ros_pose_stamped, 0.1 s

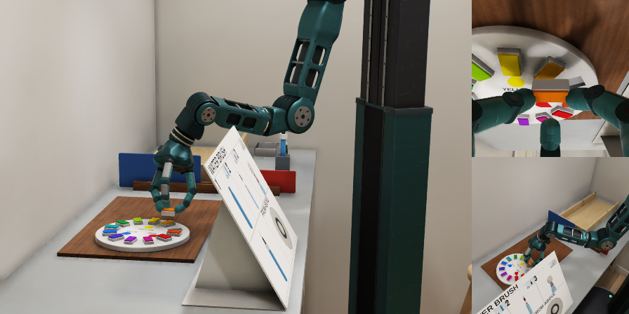R 525 141 74, 24 45 -86, -57 78 25, 26, tips 0 -24 152, 21 12 152, -14 8 149. Camera 887 1880 567, -28 -94 -21, -96 29 1
pose: {position: {x: 0.5248, y: 0.1413, z: 0.0736}, orientation: {x: -0.269, y: 0.926, z: 0.190, w: 0.186}}
gripper: {position: 0.0262}
thumb: {thumb_x: 0.0000, thumb_y: -0.0241, thumb_z: 0.1521}
index: {index_x: 0.0212, index_y: 0.0122, index_z: 0.1521}
middle: {middle_x: -0.0136, middle_y: 0.0079, middle_z: 0.1491}

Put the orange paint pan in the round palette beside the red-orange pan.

pose: {position: {x: 0.5209, y: 0.1641, z: 0.0710}, orientation: {x: -0.385, y: 0.884, z: 0.213, w: 0.159}}
gripper: {position: 0.0106}
thumb: {thumb_x: 0.0000, thumb_y: -0.0179, thumb_z: 0.1500}
index: {index_x: 0.0132, index_y: 0.0076, index_z: 0.1491}
middle: {middle_x: -0.0132, middle_y: 0.0073, middle_z: 0.1490}
